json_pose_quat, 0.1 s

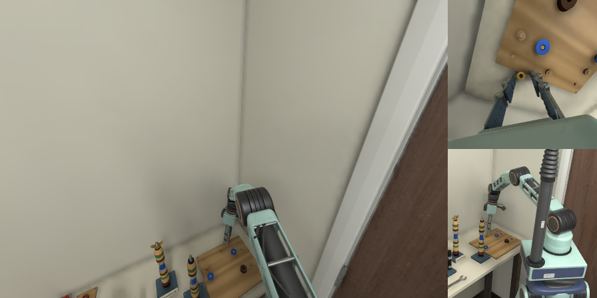R 596 269 22, -9 10 -99, -98 14 10, 41. Base. Camera 10 156 799, 90 21 -38, 22 -97 0
{"arm": {"position": [0.596, 0.269, 0.022], "rotation": [0.002, 0.652, -0.755, -0.066], "gripper": 0.041}, "base": [0.000, 0.000, 0.000]}

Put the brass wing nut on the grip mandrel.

{"arm": {"position": [0.595, 0.269, 0.035], "rotation": [-0.008, 0.653, -0.755, -0.056], "gripper": 0.031}}
